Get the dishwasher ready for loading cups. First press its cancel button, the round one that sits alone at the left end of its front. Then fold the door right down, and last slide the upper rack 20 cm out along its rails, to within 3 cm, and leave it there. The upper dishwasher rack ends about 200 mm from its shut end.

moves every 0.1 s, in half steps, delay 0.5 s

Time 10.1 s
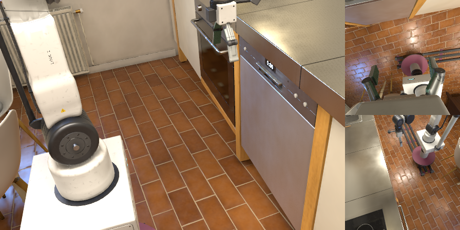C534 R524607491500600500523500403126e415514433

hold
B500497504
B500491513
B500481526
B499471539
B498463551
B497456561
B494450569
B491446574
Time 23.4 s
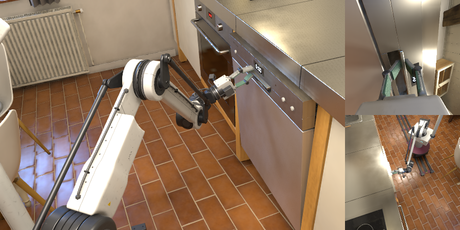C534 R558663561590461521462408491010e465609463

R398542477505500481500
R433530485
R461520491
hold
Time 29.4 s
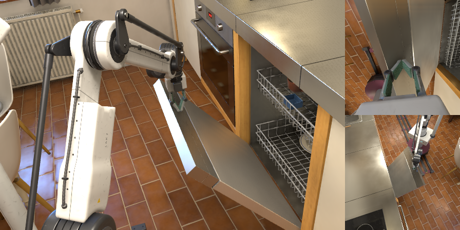C534 R478690544501600500597499522000e446570438

R407622478
R411624480
R417628481
R422630481
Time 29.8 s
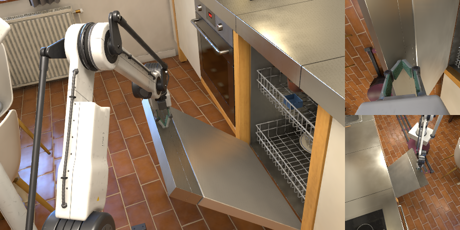C534 R461707540501600500597499522000e441572442

R426634483
R432636484
R436638485
R442640486
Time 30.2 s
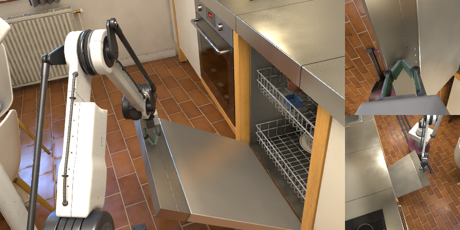C534 R447725537501600500597499522000e436579450

R449642488
R453644490
R458646490
R464648491
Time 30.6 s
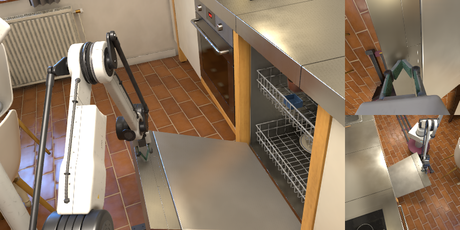C534 R437744534500600500597500522000e431591460

R468650493
R474642493
R479628494
R485604494
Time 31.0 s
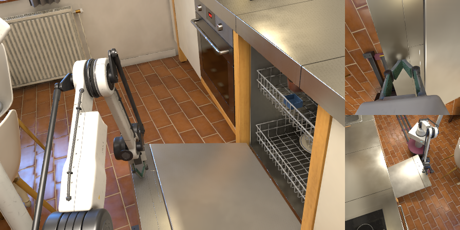C534 R427768532500600500597500522000e427607471

R490578498
R493556498
R497542500
R497530500
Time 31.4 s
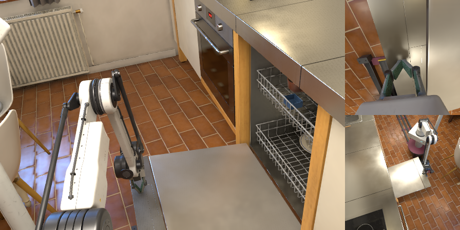C534 R423789531500600500597500522000e423627478

hold
hold
hold
R513488503500500497500
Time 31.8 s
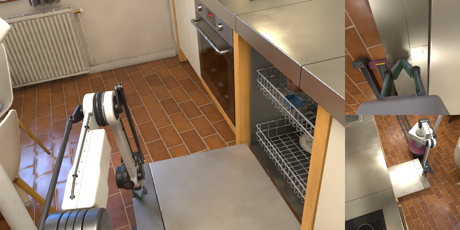C534 R421804531500600500597500522000e422640481

R529460507502500493510
R559428511503500487506
R581404513504500483508
R602398514503500482500
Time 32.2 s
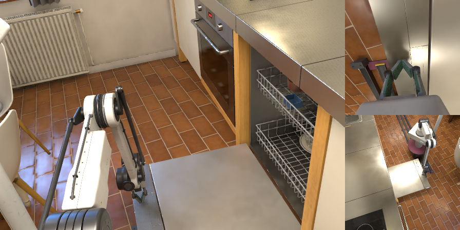C534 R421805531500600500597500522000e422642481

R615400514505500481508
R621402514505500481500
R622404513505500481503
R622404513503500482500
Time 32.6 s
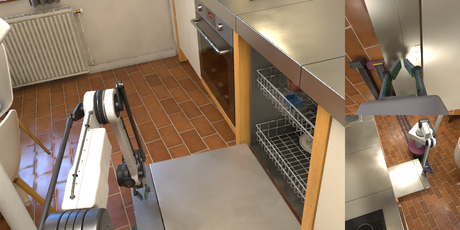C534 R424801531503600501597497522009e423638481

R622404513503500482503
R624404515506500482500
R622404513506500482504
R624406515505500481500
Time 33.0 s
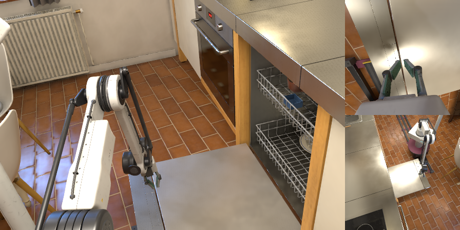C534 R441785534512599503597487522010e430624477

R622406513505500481503
R621406514505500481500
R624404515505500481504
R622404513505500481500
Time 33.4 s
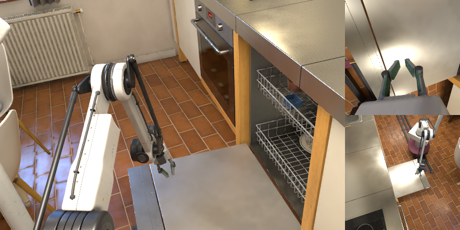C534 R462768536522597505595477522018e438613472

R624404515505500481503
R622404513505500481500
R622404516505500481504
R622404513505500481500
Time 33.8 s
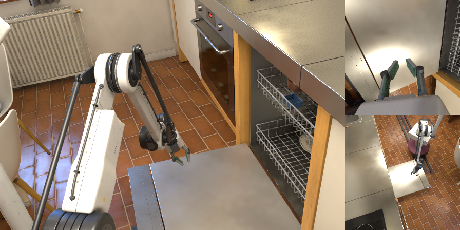C534 R481753538531595507592468521025e445603466

R622404513505500481503
R622406513505500481500
R622404513505500481503
R622404516505500481500
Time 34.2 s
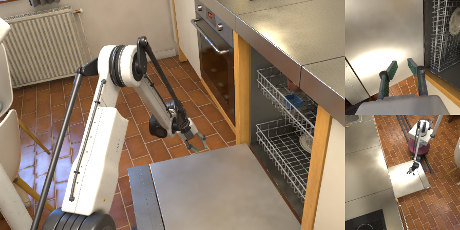C534 R500738541540591509589459520033e451595460

R624404515505500481504
R622404516506500482500
R622404513505500481503
R622404513505500481500
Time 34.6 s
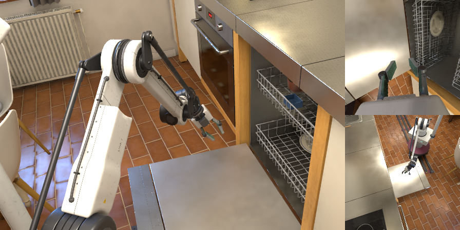C534 R519723543549587511584450519040e456589454

R622404513505500481504
R621404514505500481500
R622408516505500481500
R623426517504500483500
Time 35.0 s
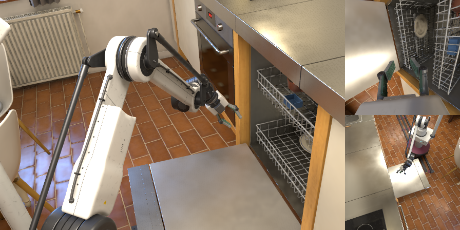C534 R538709545557581513579442518047e461586449

R623452517503498485500
R616494518504498489500
R603530518504500492503
R586552517502500496500
